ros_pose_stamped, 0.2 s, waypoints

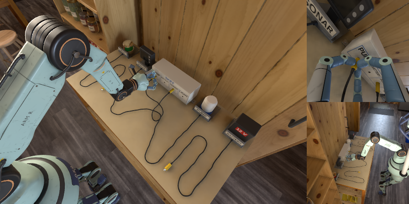R 654 88 889, 93 0 -37, 16 -89 42, 8, tips 0 -14 132, 6 3 128, -14 7 132. Base. Camera 242 -315 1553, 38 37 -85, 72 -70 1
pose: {position: {x: 0.6539, y: 0.0881, z: 0.8892}, orientation: {x: 0.806, y: 0.190, z: 0.546, w: 0.130}}
gripper: {position: 0.0081}
thumb: {thumb_x: 0.0000, thumb_y: -0.0143, thumb_z: 0.1319}
index: {index_x: 0.0057, index_y: 0.0029, index_z: 0.1280}
middle: {middle_x: -0.0136, middle_y: 0.0072, middle_z: 0.1319}
base: {forward: 0.0000, left: 0.0000, turn_left: 0.000}

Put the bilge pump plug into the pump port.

pose: {position: {x: 0.6578, y: 0.0871, z: 0.8898}, orientation: {x: 0.805, y: 0.189, z: 0.547, w: 0.130}}
gripper: {position: 0.0000}
thumb: {thumb_x: -0.0010, thumb_y: -0.0052, thumb_z: 0.1260}
index: {index_x: 0.0052, index_y: 0.0020, index_z: 0.1279}
middle: {middle_x: -0.0018, middle_y: -0.0019, middle_z: 0.1222}
base: {forward: 0.0001, left: 0.0000, turn_left: 0.000}
